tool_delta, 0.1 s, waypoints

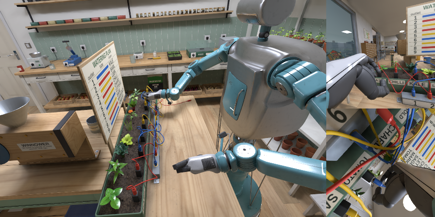R -165 509 1006, -69 5 72, -72 -6 -69, 9, tips 18 30 106, 18 65 107, 7 43 75. L 26 482 364, -64 65 41, 74 41 53, 12, tips 17 -28 106, 17 -66 108, 6 -44 74. Base. Camera 652, -4 54 84, 100 7 0

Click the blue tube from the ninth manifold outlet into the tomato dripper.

R493500498499499498501t500500500i499501500m500500500 L500499500500500500501t500501500i500500500m500500499 B500500500
